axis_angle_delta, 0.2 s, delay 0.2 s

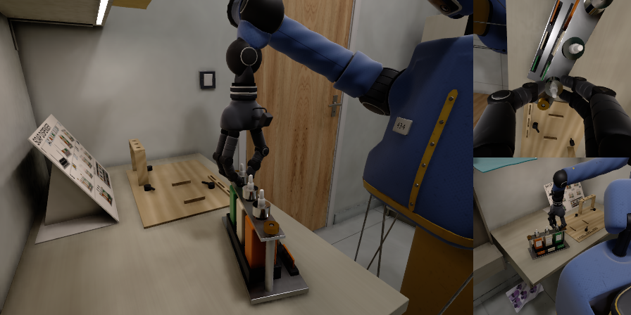R 617 -12 171, 1 1 -100, 91 42 1, 24, tips 0 -24 176, 15 23 177, -15 23 178. Base. Camera 733 552 401, -17 -93 -31, -98 18 0

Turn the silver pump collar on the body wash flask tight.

position: 0.0 -0.1 0.1; rotation: 0.01 0.01 1.00 11.7; gripper: 3.0; thumb: 0.0 -0.3 0.0; index: 0.0 0.4 0.0; middle: 0.0 0.4 0.0
base: 0.0 0.0 0.0
